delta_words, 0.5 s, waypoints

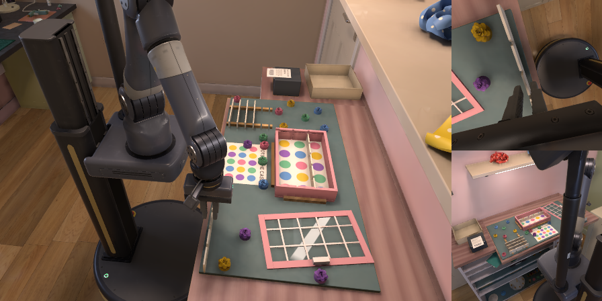R -37 667 517, 0 100 0, -99 0 10, 16. Base. Camera 734, 0 66 75, 100 0 0

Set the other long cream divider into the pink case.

R right 2 down 28 B500500500
